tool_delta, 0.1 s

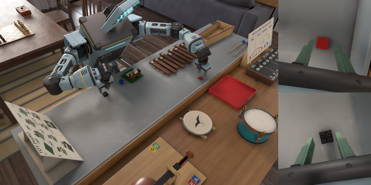R -240 983 1003, -16 97 20, 78 0 62, 47. L 479 982 1184, 22 97 14, 54 0 -84, 47. Base. Camera 1039, 0 71 70, 100 0 0

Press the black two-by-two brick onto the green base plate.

R496502514500500500500 L500500500500500500500
